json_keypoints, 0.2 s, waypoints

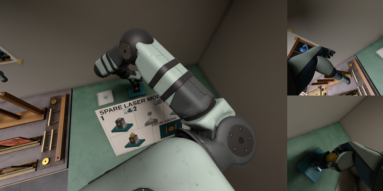R 505 -190 108, -1 -1 -100, -19 -98 1, 24, tips 13 21 104, 20 59 105, 5 57 105, -8 34 53. L 525 214 425, 0 0 -100, -100 0 0, 81, tips 13 10 103, 18 -89 104, 3 -89 105, -11 -90 102. Base. Head -29 60. Camera 114 -31 684, 43 -24 -87, -48 -88 0
{"right": {"points": [506.0, -189.2, 228.4, 508.9, -168.7, 108.1, 500.6, -211.9, 108.6], "thumb": [13.0, 21.2, 104.1], "index": [19.8, 58.5, 104.8], "middle": [5.1, 57.0, 104.7], "ring": [-8.4, 33.6, 52.8]}, "left": {"points": [524.9, 214.3, 545.1, 474.3, 214.2, 425.2, 574.9, 214.3, 424.9], "thumb": [12.6, 10.3, 103.3], "index": [17.7, -89.0, 104.3], "middle": [3.4, -89.5, 105.3], "ring": [-10.5, -90.1, 102.1]}, "base": [0.0, 0.0, 0.000], "head": [-0.498, 1.051]}

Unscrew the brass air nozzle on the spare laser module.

{"right": {"points": [506.1, -191.2, 229.0, 501.9, -177.9, 108.9, 509.4, -205.4, 109.0], "thumb": [13.4, 33.6, 101.1], "index": [19.6, 54.1, 103.9], "middle": [5.1, 52.5, 102.7], "ring": [-8.4, 33.6, 51.1]}, "left": {"points": [524.2, 214.2, 545.3, 473.7, 214.1, 425.5, 574.3, 214.1, 425.2]}, "base": [-0.1, 0.0, 0.000]}
